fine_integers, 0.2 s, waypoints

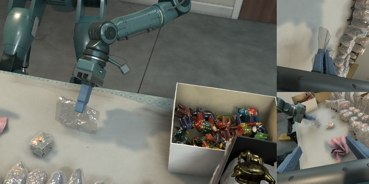R 447 -104 202, 27 82 -50, 95 -31 1, 110. L 488 220 63, 71 -15 -69, 67 -14 73, 3. Camera 1125 401 699, -75 -4 -66, -11 99 6
44739,-10396,20211,-18637,-13665,-10846,11000,48799,22038,6334,18837,15287,6552,336

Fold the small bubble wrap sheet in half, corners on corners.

44737,-10401,20214,-18638,-13665,-10848,11000,47763,22128,5228,18796,15231,6595,221
